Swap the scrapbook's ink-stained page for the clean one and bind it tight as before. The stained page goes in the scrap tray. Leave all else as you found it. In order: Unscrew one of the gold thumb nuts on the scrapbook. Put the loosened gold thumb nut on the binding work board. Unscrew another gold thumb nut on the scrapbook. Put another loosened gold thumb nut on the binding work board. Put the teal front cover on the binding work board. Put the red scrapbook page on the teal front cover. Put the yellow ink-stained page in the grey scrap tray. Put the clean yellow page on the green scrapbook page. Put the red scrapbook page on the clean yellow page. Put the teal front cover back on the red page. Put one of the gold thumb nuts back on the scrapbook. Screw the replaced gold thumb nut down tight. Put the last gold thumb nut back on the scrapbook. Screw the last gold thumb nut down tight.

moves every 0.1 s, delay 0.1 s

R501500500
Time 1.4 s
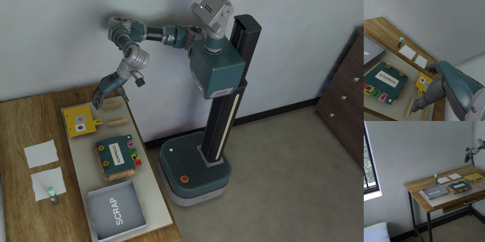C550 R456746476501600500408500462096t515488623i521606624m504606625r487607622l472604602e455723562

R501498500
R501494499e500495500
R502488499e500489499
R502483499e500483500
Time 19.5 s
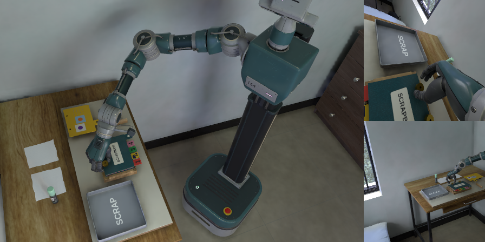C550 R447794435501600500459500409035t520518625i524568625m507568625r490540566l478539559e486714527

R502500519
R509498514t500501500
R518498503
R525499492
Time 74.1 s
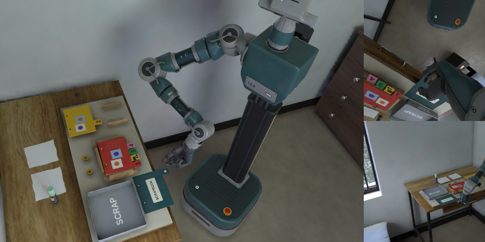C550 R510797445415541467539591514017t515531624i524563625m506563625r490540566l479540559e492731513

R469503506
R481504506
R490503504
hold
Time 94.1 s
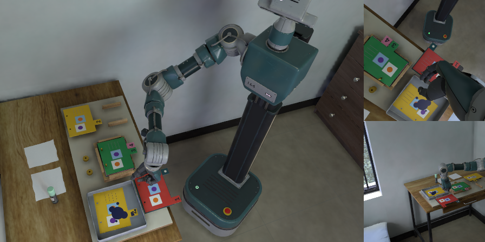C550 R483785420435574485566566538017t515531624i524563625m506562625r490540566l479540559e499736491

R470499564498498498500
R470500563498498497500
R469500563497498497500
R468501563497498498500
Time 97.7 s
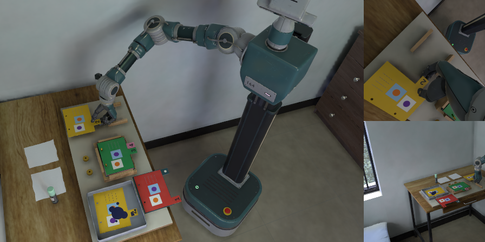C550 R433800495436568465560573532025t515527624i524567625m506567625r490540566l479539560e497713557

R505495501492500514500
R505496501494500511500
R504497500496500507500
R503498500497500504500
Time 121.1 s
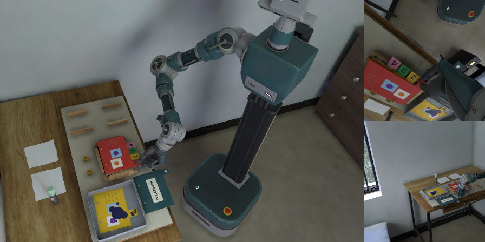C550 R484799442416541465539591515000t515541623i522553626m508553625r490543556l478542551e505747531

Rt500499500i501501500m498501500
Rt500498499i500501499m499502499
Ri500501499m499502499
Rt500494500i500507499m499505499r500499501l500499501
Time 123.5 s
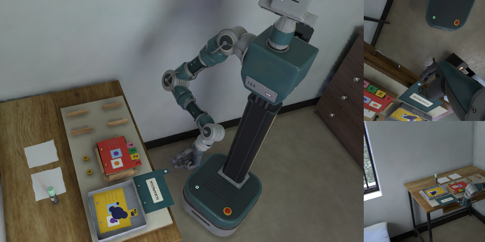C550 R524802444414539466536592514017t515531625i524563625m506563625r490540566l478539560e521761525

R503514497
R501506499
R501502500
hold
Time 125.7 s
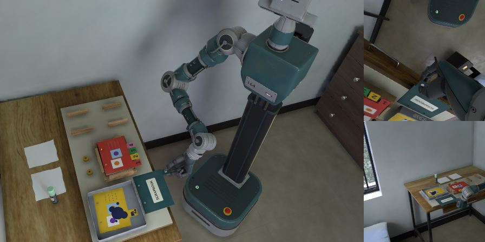C550 R514808439414538466536592514009t515536625i524559625m507560625r490540566l478539560e518759523

Rt500505500i500495500m500495500
Rt500505500m500495500
Rt500505500i500495500m500495500
Rt500503499i500499500m500499500
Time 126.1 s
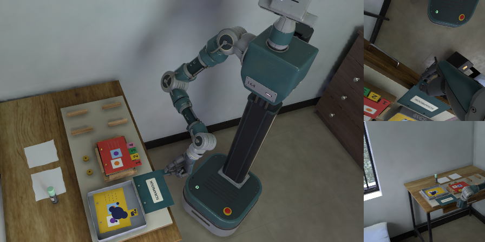C550 R514808440414538466536592514002t515539625i524555626m507555626r490540566l478539560e518759523

Rt502518493i498493497m499493496r500500499l501500499
Rt504532483i496486493m498486491r500500497l501500497
Rt506541476i495481490m498481488
R502499501499501503500t506538477i496481490r500500497l501500497
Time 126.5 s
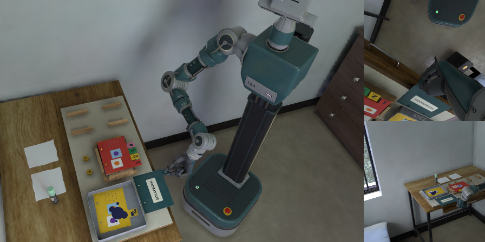C550 R514808440414538466536592514000t514542624i524554625m503554625r490540563l479539557e518759523

R502498501497500507500r500500497l501500497
R502495500496500511500t506537478
R502490500495500513500i497480490r500500497l500500498
R503481501495500512500r500500497l500500498
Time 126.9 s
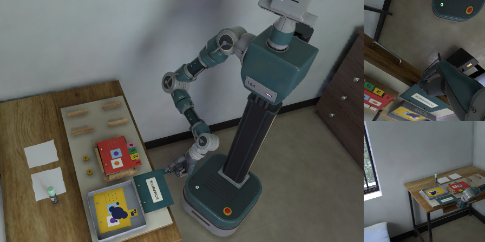C550 R514806440410526465525596510000t514543624i521554625m506554625r491540561l480539555e519760523

R504472501496500509500
R503473500497500506500i496483492r499501498l500501498
R502479500498500505500
R502487500
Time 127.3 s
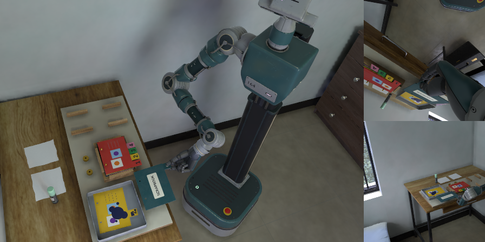C550 R515795440408514464513599505000t515542624i520554624m507554624r490540558l479540552e519760523

R501493500i501481491r500501499l500501499
R501498500500500501500
hold
Rt503538477m498484491r500502499l500501499
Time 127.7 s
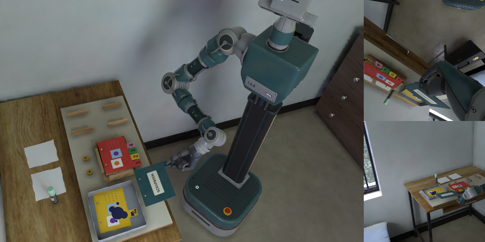C550 R515793440407512464511599504000t516542624i523554625m507553624r490541557l478541551e519760523

hold
R501499501i497483491
R496498505500500503500
R489497510500499506500
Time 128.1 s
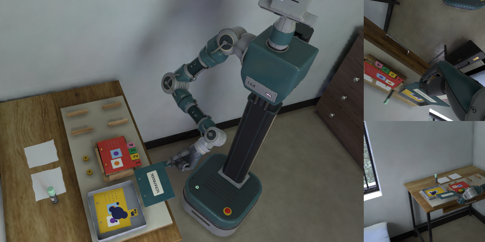C550 R514793441407510464509599504000t515542624i518554624m507553624r490543556l478542551e518759523

R480496518500499508500i501481491
R473496524500499509500
R466497529
R462499532500499503500t503538477i497483492
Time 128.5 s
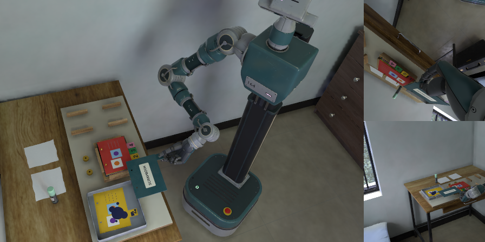C550 R502791450407501463499600505000t516542624i523553624m507553624r490543556l478542551e512753534

R459499533i497485493m497483490
R459500533
R461500532i494490496m497481489
R465500530
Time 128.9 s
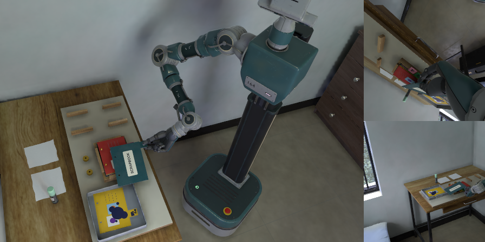C550 R487791463407500462498600505000t515541624i527551624m508554625r490543556l478542551e506742545

R471502525i494489494
R478503519i495485493
R484503514501500500500
R489503510i497484492
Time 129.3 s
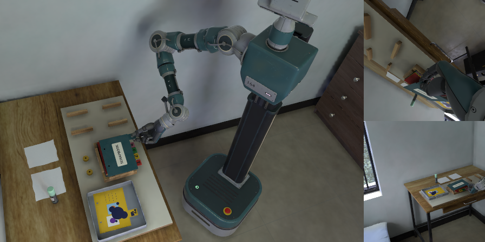C550 R474792473407500462498600505000t514542624i521554625m506554624r490543556l478542551e502729555

R493502506i498482491
R497501504
hold
R501499500i496485493
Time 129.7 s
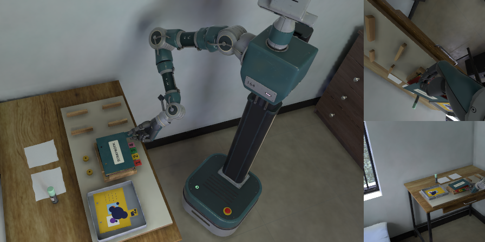C550 R472793475407500462498600505000t514542624i524553624m506554624r490543556l478542551e502727556

hold
hold
Ri500481491m499482490
Ri501480490m499483490
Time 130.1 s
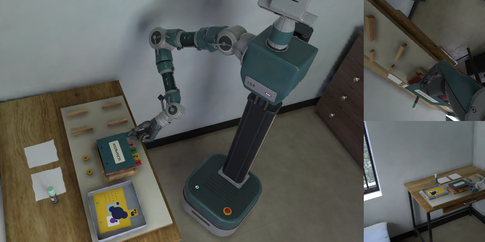C550 R472793475407500462498600505000t513542624i518554625m506553624r490543556l478542551e502727556

R501501500499501500500
R501503501497501499500i497485493
R501504502496501498500
R501504502497502498500i495487494
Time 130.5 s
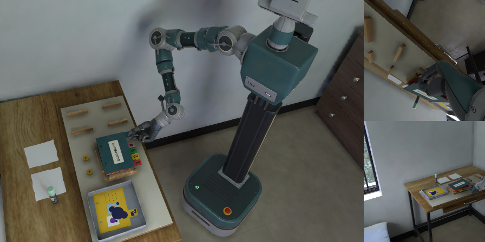C550 R472794475407500464499600502000t515542624i527552624m507554624r490543556l478542551e502727556

R501505502498502498500i494489494m498482489
R501505501
R501504500501500497500i496484492
R501502500503500493500
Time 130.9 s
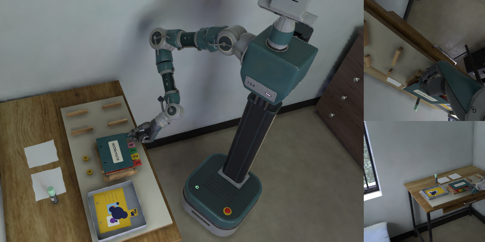C550 R472797476406503465503600501000t514542624i523554625m506554624r490543556l478542551e503728556

R500500500504500488500
R500500500506500484500t505537478i499481491m499482490
R500499500507500484500i500479490
R500499500506500485500
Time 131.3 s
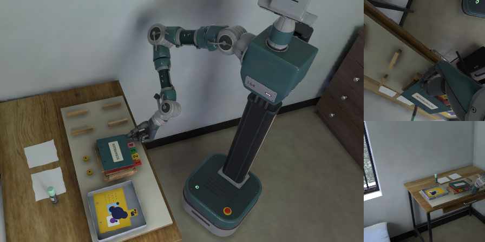C550 R471798476409525466523597508000t514543623i523555625m505555625r490543556l478542551e500722556

R500500500504500488500t505536479i497482492m500481489
R501500500502500493500i497481491m500481488
R501499500501500497500i498479489
R501499500501500498500
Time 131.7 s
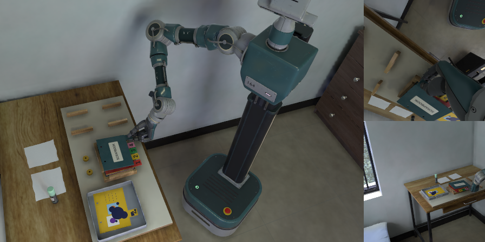C550 R471798476413536467534593512000t514544623i523556626m505555625r490543556l478542551e499720556

R501500500501500498500t504535479i495482491
hold
hold
hold
R502499500499500504500
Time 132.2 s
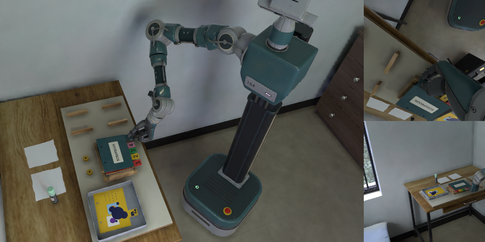C550 R471798476414538467536592513000t514544623i525555625m505555625r490543556l478542551e498719556

R502499501497500508500
R502500501495500512500
R502500501494500516500
R502500500494500517500
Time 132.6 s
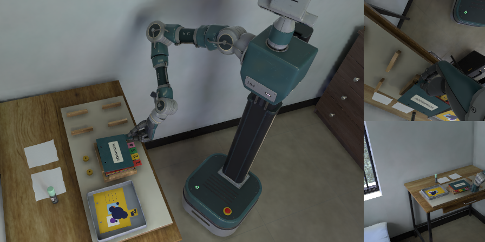C550 R471798476409524466523597508000t514544623i525555625m505555625r490543556l478542551e500723557

R502500500494500516500
R502499499495500512500
R502499499497499507500
hold
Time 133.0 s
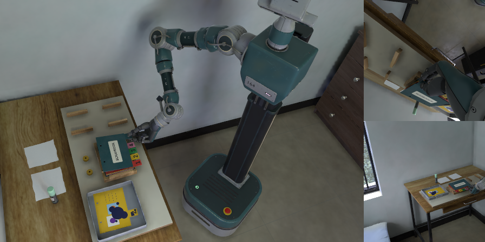C550 R471797476406504465504600501000t514543623i524554625m505555625r490543556l478542551e503727556

R501500499
R501500498500499500500
Rt504535480m499480487
R501499499501499496500
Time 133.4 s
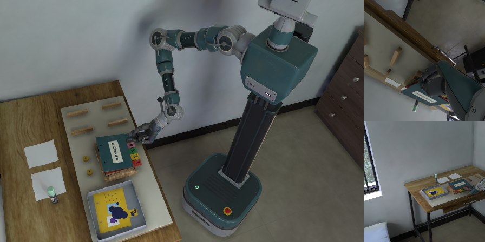C550 R471797475407502464502600500000t514543623i524554625m505555625r490543556l478542551e503728556

R501499500503499492500
R501499500506500487500
R501499500507500484500
R500499500507500484500
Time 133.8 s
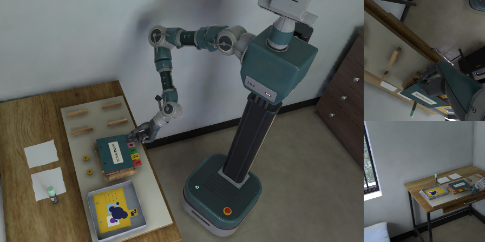C550 R471798475409517463516598506000t515543624i524554625m507554625r490543556l478542551e500723556

R500499500506500486500
R500499500504501490500
R501499500502500494500
R501500501502500497500
